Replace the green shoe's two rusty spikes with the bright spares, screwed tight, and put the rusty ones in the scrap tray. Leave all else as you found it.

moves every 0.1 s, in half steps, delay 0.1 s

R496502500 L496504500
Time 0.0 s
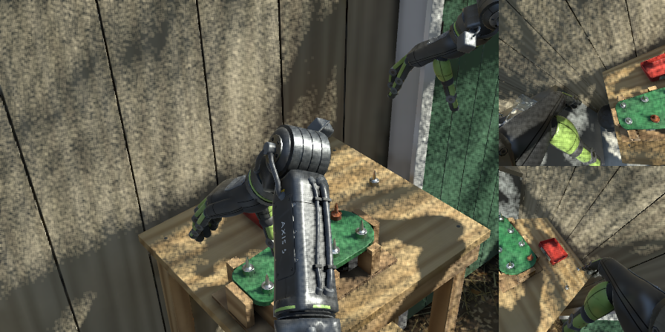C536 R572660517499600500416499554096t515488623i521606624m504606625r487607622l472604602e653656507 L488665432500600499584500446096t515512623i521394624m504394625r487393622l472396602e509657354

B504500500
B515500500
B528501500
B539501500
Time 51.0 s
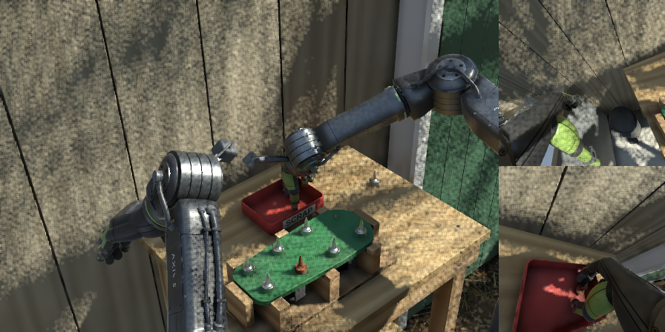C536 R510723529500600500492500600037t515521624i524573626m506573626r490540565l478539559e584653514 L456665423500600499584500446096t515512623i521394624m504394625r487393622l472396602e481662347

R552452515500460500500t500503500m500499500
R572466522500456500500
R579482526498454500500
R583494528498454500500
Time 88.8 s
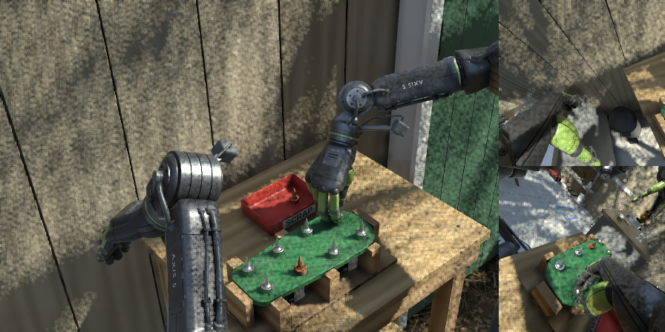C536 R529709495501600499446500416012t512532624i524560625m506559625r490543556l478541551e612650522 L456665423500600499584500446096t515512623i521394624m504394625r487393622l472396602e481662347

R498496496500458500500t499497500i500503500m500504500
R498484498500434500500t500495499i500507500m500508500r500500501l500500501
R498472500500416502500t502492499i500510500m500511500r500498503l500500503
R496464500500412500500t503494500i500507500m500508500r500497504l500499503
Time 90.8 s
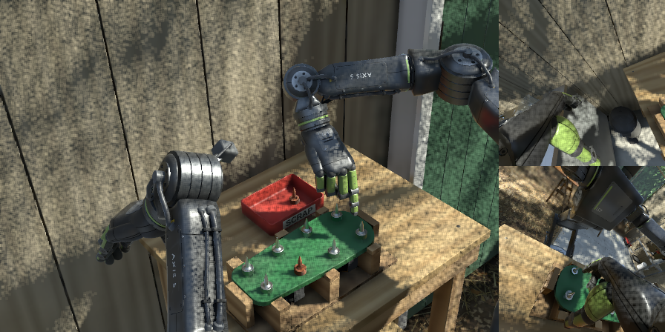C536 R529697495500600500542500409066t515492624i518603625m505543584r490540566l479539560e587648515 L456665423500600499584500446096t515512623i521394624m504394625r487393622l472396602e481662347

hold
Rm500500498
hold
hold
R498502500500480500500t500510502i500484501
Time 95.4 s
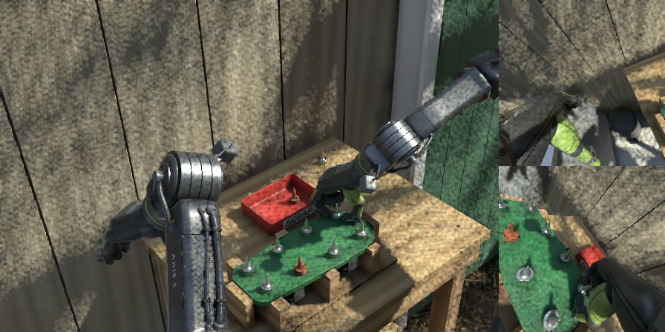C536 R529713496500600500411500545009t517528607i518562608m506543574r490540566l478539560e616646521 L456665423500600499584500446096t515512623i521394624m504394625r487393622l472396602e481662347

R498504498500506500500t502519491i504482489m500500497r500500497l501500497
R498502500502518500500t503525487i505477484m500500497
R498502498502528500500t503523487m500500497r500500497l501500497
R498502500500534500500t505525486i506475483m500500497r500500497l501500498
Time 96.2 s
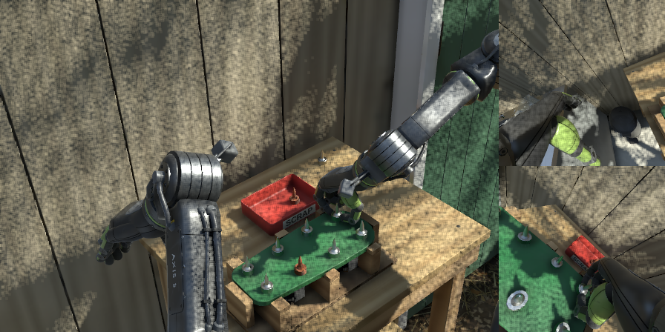C536 R530713496500600500432500573007t515531607i518562608m506543567r490540560l479539554e608644520 L456665423500600499584500446096t515512623i521394624m504394625r487393622l472396602e481662347

R498504500502534498500
R498504500500526498500m500500497r500501498l500501498
R498504500500516500500
R498504500500514500500
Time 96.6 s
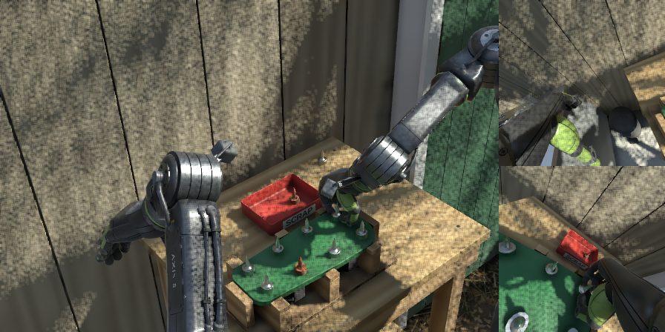C536 R530713495500600500449500586007t513531607i518562608m506544564r490541557l479541552e601642518 L456665423500600499584500446096t515512623i521394624m504394625r487393622l472396602e481662347

R498504500500514498500t509525484m500501499r499501499l500501499
R498504500500512498500
R498504500500512500500
R500504500500512500500r500502499
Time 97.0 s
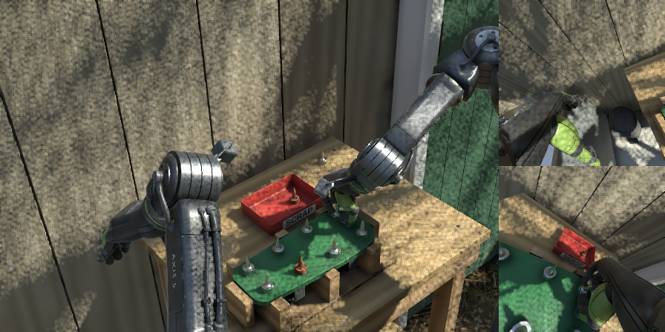C536 R530713495500600500457500590007t512531607i518562609m506544563r490542556l478542551e598642517 L456665423500600499584500446096t515512623i521394624m504394625r487393622l472396602e481662347

R498502500500498500500
hold
hold
hold
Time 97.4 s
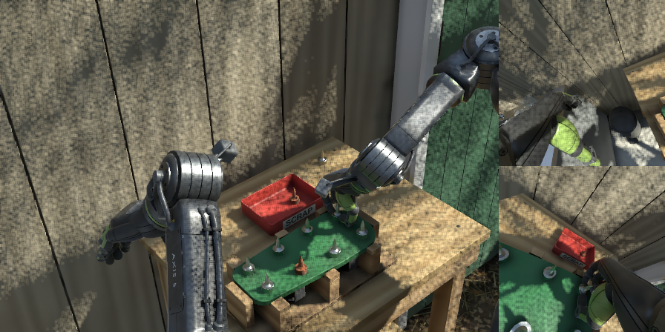C536 R530713495499600500456499590007t513531607i518562609m506544563r490543556l478542551e598642517 L456665423500600499584500446096t515512623i521394624m504394625r487393622l472396602e481662347

hold
R496502500500500498500t508519490i504481488
R496502500500498498500t503506497i501494497
R496502500500496498500t500499500i500501500
R498502500t499496500i500503500
R502498502498498500500t499494501i500506500m500500501
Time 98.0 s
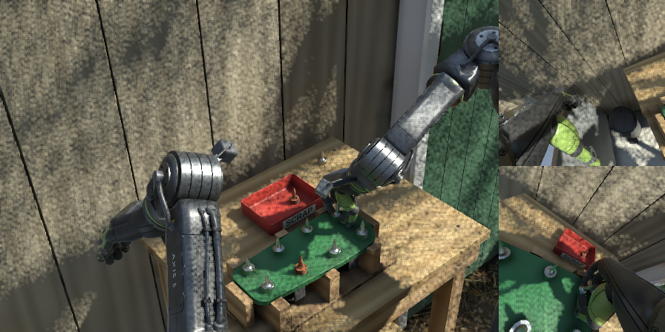C536 R530713495500600500455500589007t513531607i518562609m506544563r490543556l478542551e598642517 L456665423500600499584500446096t515512623i521394624m504394625r487393622l472396602e481662347

R504494502t501489499i499511499m500499505r500499502l500499501
R502478500500500500500t503494499i499508499m500498507r500498506l501498505
R496462496502504500500t503497499i499504499m500499507r500498504l500498504
R484450480500526500500t503501500m500500506r500498506l501498504
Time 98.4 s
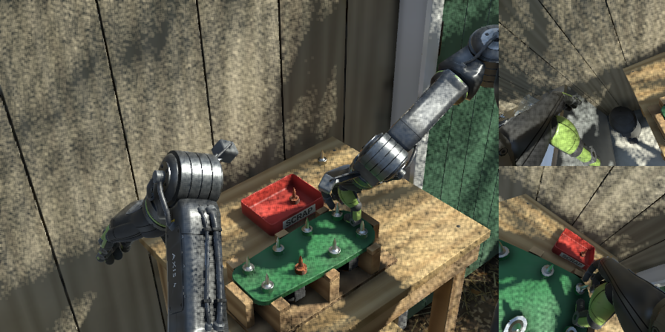C536 R531711496500600499453501588020t513522607i518571608m506544566r490543557l478541551e601641517 L456665423500600499584500446096t515512623i521394624m504394625r487393622l472396602e481662347

R473446457500552498500i500499500m500501504r500499505l501498503
R459464435502570498500l501499503e391456435
R452486419502580498500e376454407
R450500411500586498500m500500501r500500501e383456389
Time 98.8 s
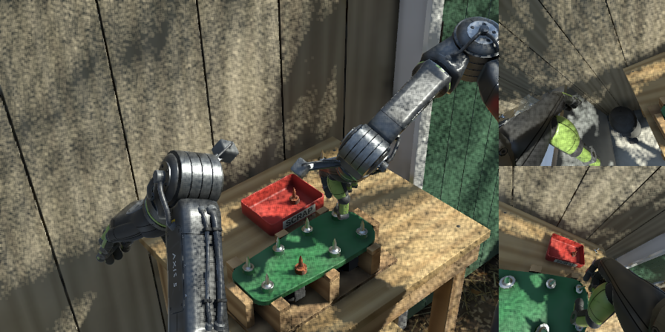C536 R527700489500600500479500598021t516522607i517572608m506543573r490540564l479538557e586633508 L456665423500600499584500446096t515512623i521394624m504394625r487393622l472396602e481662347

R450506411500588500500r500500501l500501501e395480390
R450514413502588500500e406514404
R452524417500582498500e420538420
R465544443500558500500l500500501
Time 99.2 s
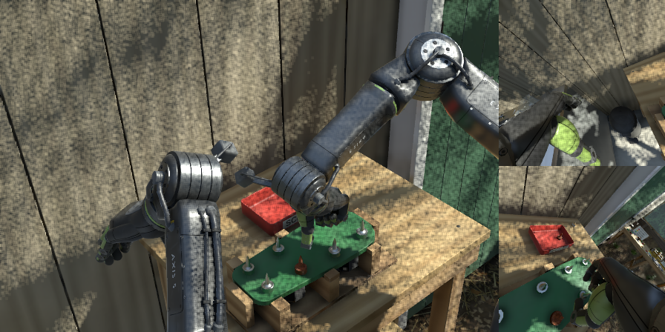C536 R516700468500600500550500586021t517522607i517572608m506543574r490540566l479539559e561630484 L456665423500600499584500446096t515512623i521394624m504394625r487393622l472396602e481662347

R483560472500532500500
R492552492500514500500e486540506
R496536498e496524510
hold
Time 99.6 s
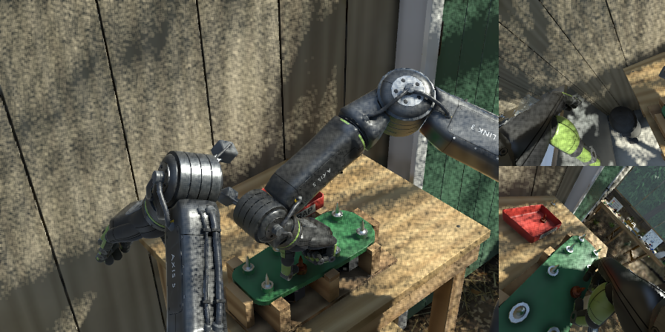C536 R511710459501600500574499567021t517522607i517572608m506543574r490540566l478539560e552640477 L456665423500600499584500446096t515512623i521394624m504394625r487393622l472396602e481662347

R498508500
hold
hold
R496502500
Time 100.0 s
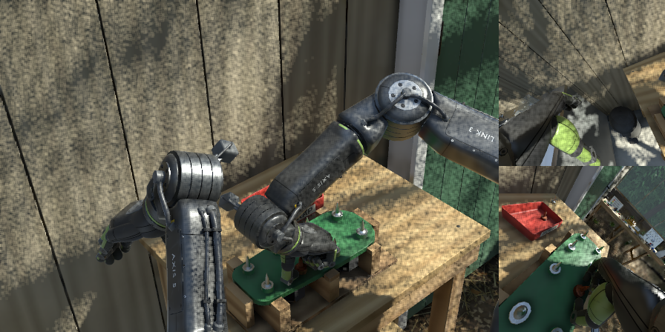C536 R511713460501600500574499567021t517522607i517572608m506543574r490540566l478539560e551641478 L456665423500600499584500446096t515512623i521394624m504394625r487393622l472396602e481662347

hold
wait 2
R492506498t500505500i500495500
R490508498e500512508
R492506500500498500500t501504500i501495500e500516512
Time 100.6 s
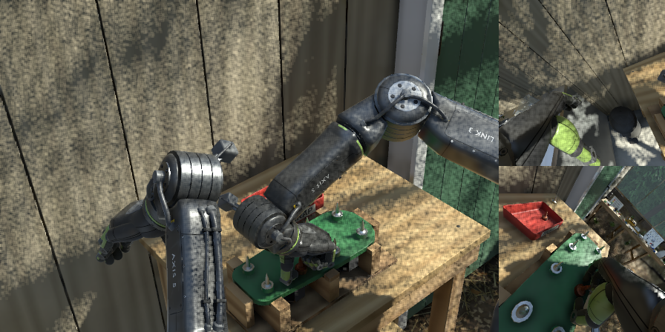C536 R511713460501600500574499568019t517523607i517571608m506543574r490540566l478539560e551641477 L456665423500600499584500446096t515512623i521394624m504394625r487393622l472396602e481662347

Rt501502500i501495500e504508512
Ri501495500
R496504498500498500500t500502500i500495500
Rt500503500i500495500
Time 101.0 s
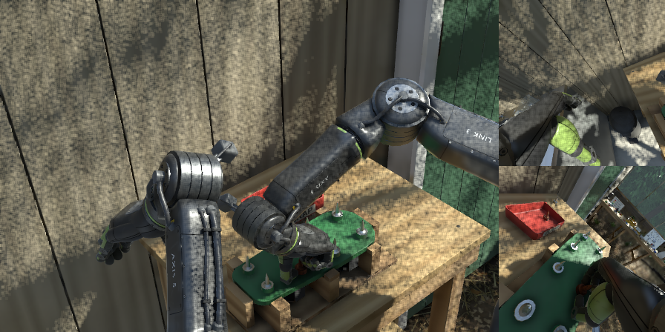C536 R510713460500600500573500568011t518527607i518563608m506543574r490540566l478539560e551644479 L456665423500600499584500446096t515512623i521394624m504394625r487393622l472396602e481662347

R498502498500494500500t500504500i499500500
R498502498500482500500t500500499i500499499e508482502
R498504500500470500500t501509495i502490494m500500498r500500499l501501499
R498504500500458500500t502518490i504481488m500500497r500500497l501500497
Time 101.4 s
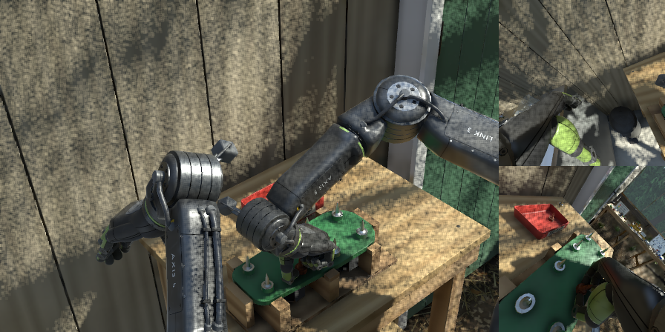C536 R510713459500600500566500575009t518529607i518563608m506543574r490540566l478539560e551643478 L456666423500600499584500446096t515512623i521394624m504394625r487393622l472396602e481662347

R498502502498446500500t503524486i506476484m500500497
R496502504498430500500m500500497r500500497l501500497
R496502504500416500500t500525485i506475483m500500497r500500497l501500497
R496504502500408500500m500500497
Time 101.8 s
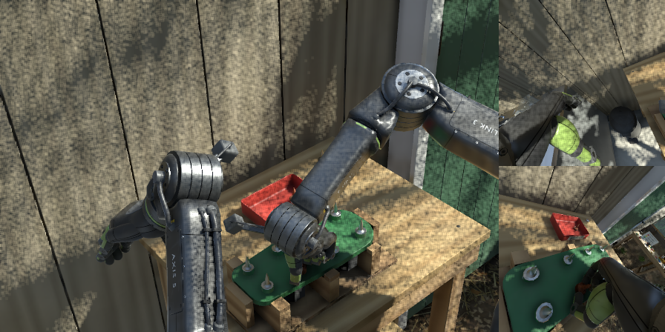C536 R511713460500600500525500597007t521530607i518562608m506544570r490540562l479539556e554639481 L456665423500600499584500446096t515512623i521394624m504394625r487393622l472396602e481662347

R496504502500410500500m500500497r500500497l500500498
R496504502498428500500
R496504500498448500500m500500497r500501497l500500498
R498504500500472500500
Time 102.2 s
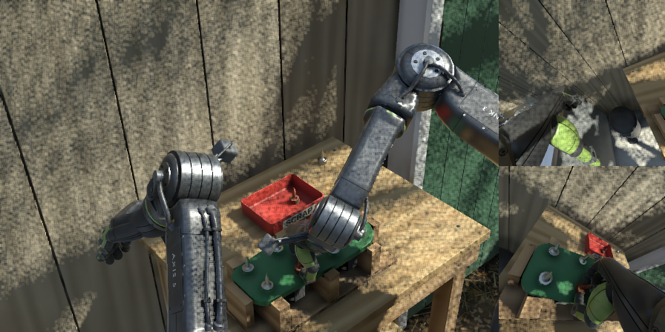C536 R510713460500600500466500594007t519531607i518562608m506544567r490540559l479539554e562635489 L456665423500600499584500446096t515512623i521394624m504394625r487393622l472396602e481662347

Rt501525484m500500497l500501498
Rm500501498r499501498
hold
Rt500519489i504480487r500501499
Rt500507497i502492497r500500501
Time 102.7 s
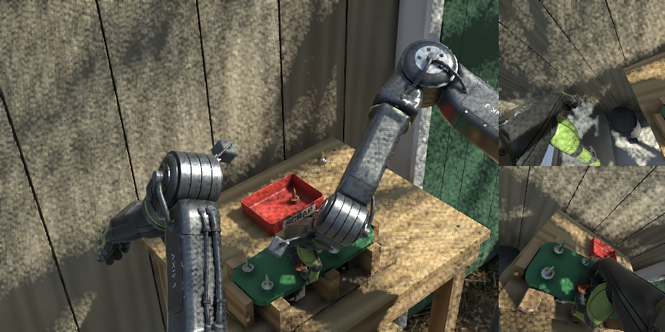C536 R510713460500600500459500591007t519531607i518562608m506544563r490541557l479540552e564634492 L456665423500600499584500446096t515512623i521394624m504394625r487393622l472396602e481662347

R496504498500502498500t500499500i500501500m500499501r501499501
R496504498500504498500t500496500i499503500
R498504500500504500500t500495500i499505500
R502500502t498490500i498510499m500500505r500499502l500500503
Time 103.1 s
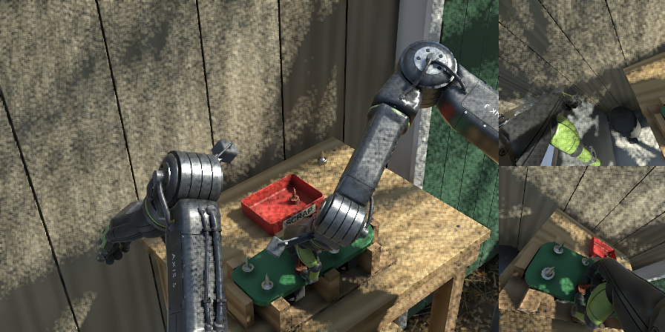C536 R510713460501600500460500592009t519529607i518564609m506544564r491541557l479540552e563635491 L456665423500600499584500446096t515512623i521394624m504394625r487393622l472396602e481662347

R504494504t498495500i499508499m500500506r499500506l500499503
R502478502t498498499i499504499m500500506r499500505l500499506
R498462500m500500505r500499503
R496450500500502500500i500499500m500500504r500500502
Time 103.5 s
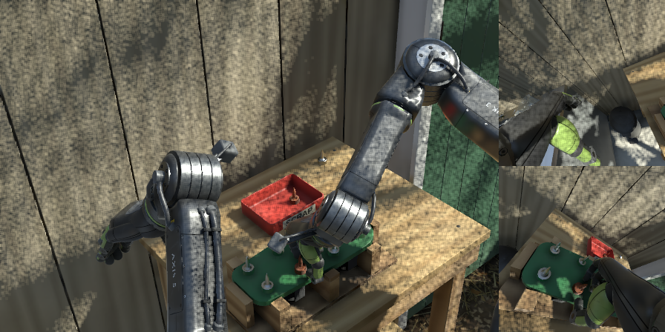C536 R511710461500600500461500592021t517522607i517572608m506543570r490540562l479539555e565633492 L456665423500600499584500446096t515512623i521394624m504394625r487393622l472396602e481662347

R496448500500504500500r500500502l500500502
R496456500500510500500
R498470498500514498500r500500502
R496486498500510498500
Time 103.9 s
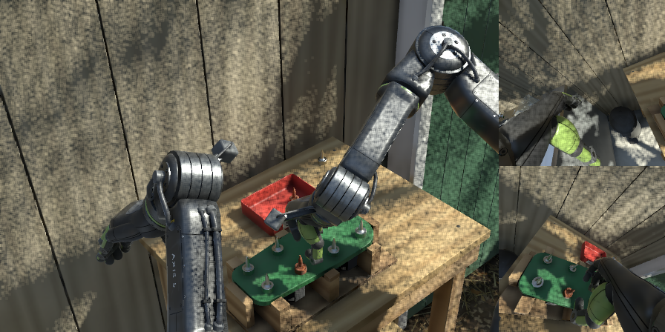C536 R511700461500600500463500593020t517523606i517571608m506543574r490540564l478539559e568628491 L456665423500600499584500446096t515512623i521394624m504394625r487393622l472396602e481662347

hold
hold
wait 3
R498502500t500498504i500503506m500500505
Rt501489514i501514515m499504523
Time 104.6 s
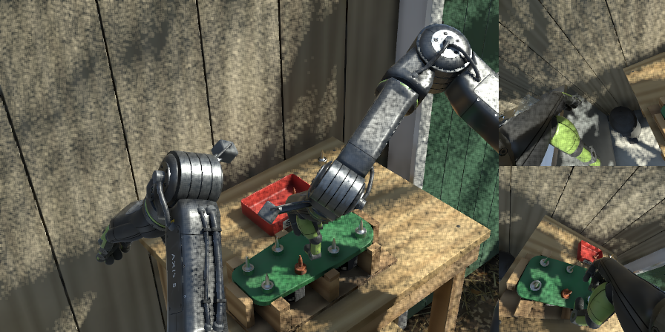C536 R511697461501600500469500595019t517523606i517571608m506543574r490540566l478539559e567627490 L456665423500600499584500446096t515512623i521394624m504394625r487393622l472396602e481662347

Rt502477517i503526516m498527543
Rt498469512i504526510m499552544
Rt498476504i506518502m500556527
Rt497487499i505508499m502538507
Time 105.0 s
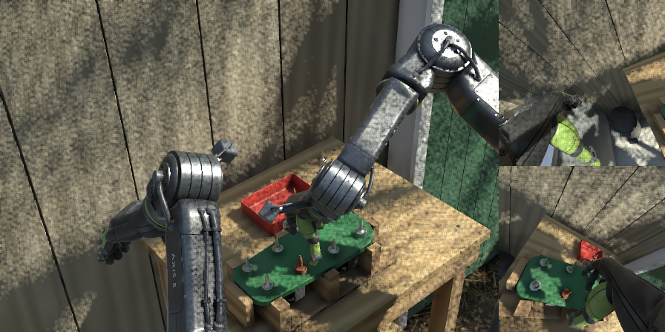C536 R511697461501600500469500595066t518501624i519598625m504567617r490540566l478539559e567627490 L456665423500600499584500446096t515512623i521394624m504394625r487393622l472396602e481662347

Rm502517500
hold
hold
Rm500501500
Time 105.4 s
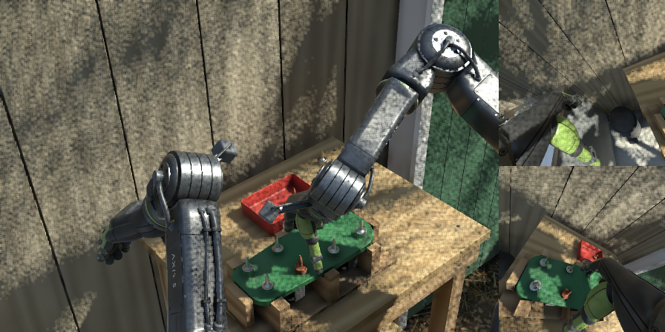C536 R511697461501600500469500595096t515488623i524603625m506605625r490540566l478539559e567627490 L456665423500600499584500446096t515512623i521394624m504394625r487393622l472396602e481662347

hold
R496504498500508500500t500516501i500490500m500490500
R496504498500526500500t500517501i500489500m500488500
R496502496502550500500t500515501i500490500m500488500
R496502494502574500500t500513500i500490500m500488500
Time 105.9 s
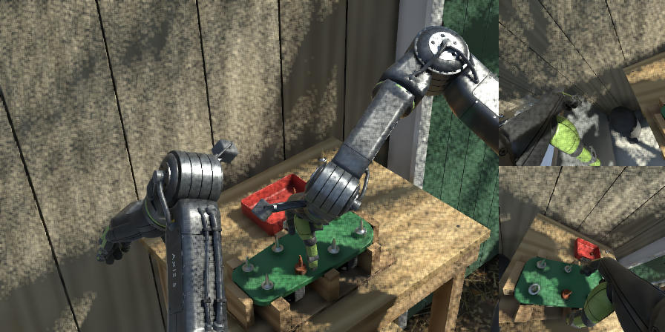C536 R511697461500600500483501598077t515503624i524593626m507596625r490540566l478539559e566627489 L456665423500600499584500446096t515512623i521394624m504394625r487393622l472396602e481662347

R494504494500588498500t500515500i500489500m500488500e463506453
R494504496500594498500t500514500i500489500m500488500e469498449
R492502496502596500500t500511500i500490500m500488500
R492500496502594500500t500502500i500489500m500488500e472538487
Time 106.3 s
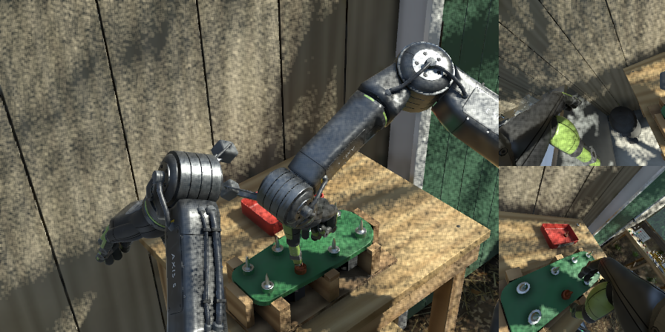C536 R511697460500600500548500588048t515518624i524581626m506582625r490540566l478539559e558629478 L456665423500600499584500446096t515512623i521394624m504394625r487393622l472396602e481662347

R492502498500594498500t500501500i500495500m500495500e476550503
R492504500500594498500t500502500i500495500m500495500e484532500
R492504500502594500500t501510499i500495499m500496499r500500499e494516502
R494502498502594500500t500502500i500498500m500497500r500500501e502516516
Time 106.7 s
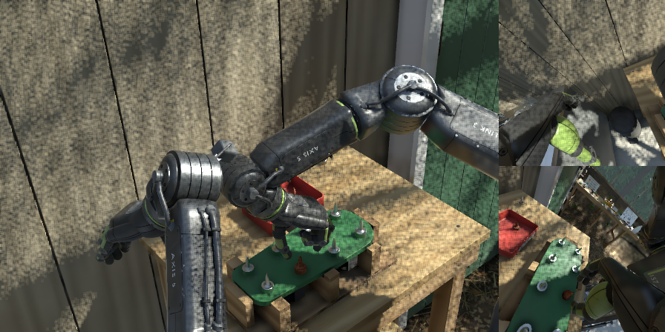C536 R510697459501600500594499533036t515522624i524572626m506573626r490540566l478539559e552637476 L456665423500600499584500446096t515512623i521394624m504394625r487393622l472396602e481662347

R494502500502594500500
R494504504502594500500i500501500r500500501
R494506504500594500500
R496510502500594500500
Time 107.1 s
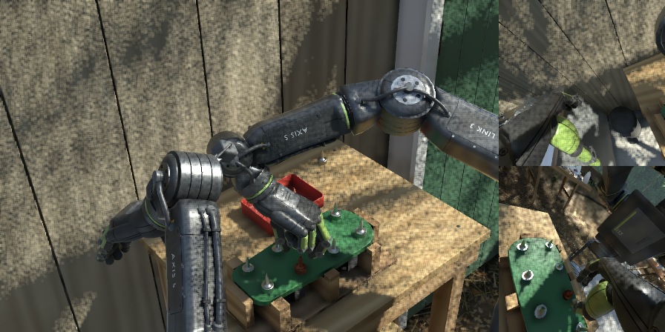C536 R509697460500600500593500463032t515523624i524571625m506571625r490540566l478539559e553641480 L456665423500600499584500446096t515512623i521394624m504394625r487393622l472396602e481662347

R498518500502594500500
R498526500502594500500
R498530502500596500500
R498532502500596500500
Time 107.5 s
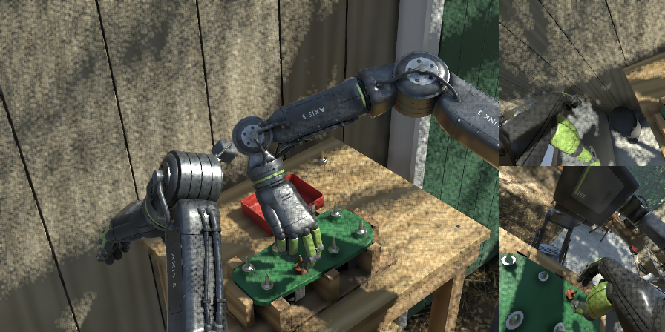C536 R509700460500600501553500415033t515523624i524571625m506571625r490540566l478539559e562640493 L456665423500600499584500446096t515512623i521394624m504394625r487393622l472396602e481662347

R498532500500590500500
R498528498500582500500
R500522498500566500500
R498514498500546500500
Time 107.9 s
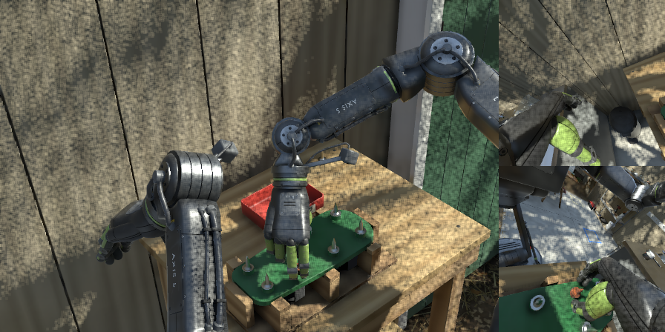C536 R509706460501600500488500401033t515523624i524571625m506571625r490540566l478539559e575637503 L456665423500600499584500446096t515512623i521394624m504394625r487393622l472396602e481662347

R498510498500526500500
R498506500
hold
hold
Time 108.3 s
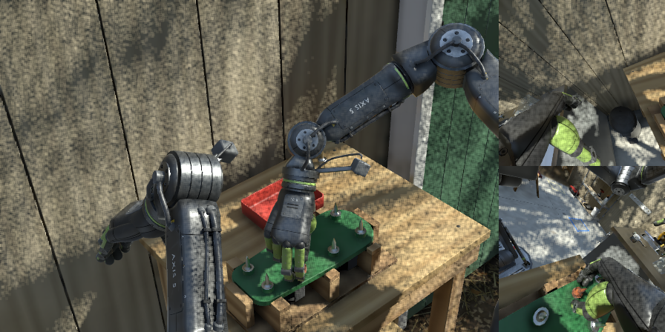C536 R509708460501600499465500406033t515523624i524571625m506571625r490540566l478539559e579634505 L456665423500600499584500446096t515512623i521394624m504394625r487393622l472396602e481662347

Rt500505500i500496500m500495500
Rt500512500i500488500m500488500
R496506500t500505500i500496500m500497500
R496506500502496500500t501510498i499496499m500496498r500501498l501500499
R498504498500494500500t502517494i499496497m499495496r500500497l501500497
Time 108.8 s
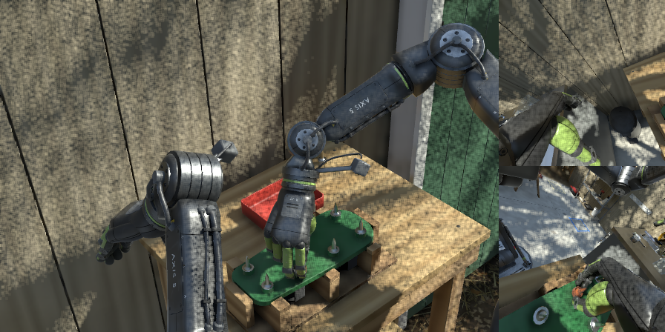C536 R509708460500600499465500406018t515529625i524563625m506563626r490540566l478539559e579634505 L456665423500600499584500446096t515512623i521394624m504394625r487393622l472396602e481662347

R498504498500484500500t503524491i499491497m499490496r500500497
R496502498500468500500i499491497r500500497
R496502496500444500500i499489497m500490497r500500497l501501498
R498502496500422500500t501521492r500500497l501501498
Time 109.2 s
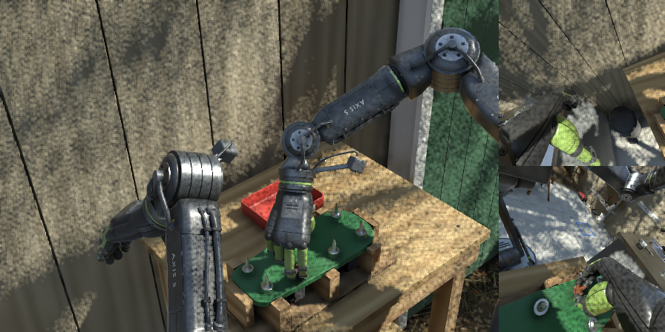C536 R509709460500600500478500402013t516534623i523563624m506561624r490540563l479539556e577636504 L456665423500600499584500446096t515512623i521394624m504394625r487393622l472396602e481662347

R498504496500410500500r500500497l500501498
R500504498498408500500i498490497r500500497l500500498
R500504500498408500500
R500504500500408498500m500492496r499501498l500500498
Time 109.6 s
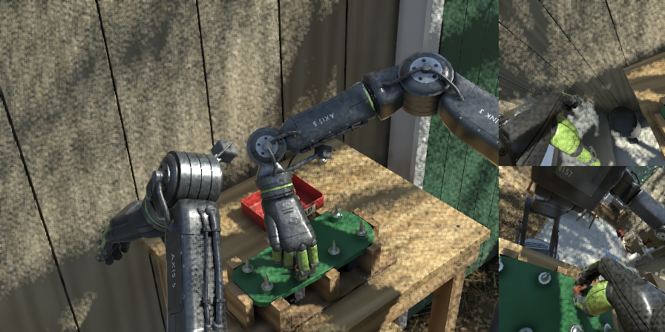C536 R509709460500600500532500405013t516533624i524562624m506560624r491540560l479540554e564644498 L455665423500600499584500446096t515512623i521394624m504394625r487393622l472396602e481662347

R500504500502408498500
R500504500500408500500
R500504500500410500500t500522492r500501498l500501499
R498504502500408500500
